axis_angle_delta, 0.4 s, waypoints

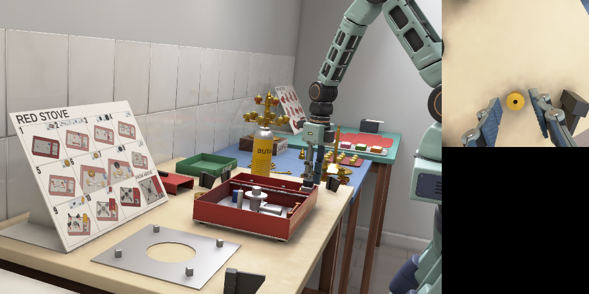R 392 -165 862, 0 0 -100, -34 -94 0, 43. Base. Camera 110 1331 1236, 37 -91 -19, -92 -39 8

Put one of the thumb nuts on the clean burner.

position: 0.0 0.1 -1.1; rotation: -0.43 -0.89 -0.14 0.1
base: 0.0 0.0 0.0
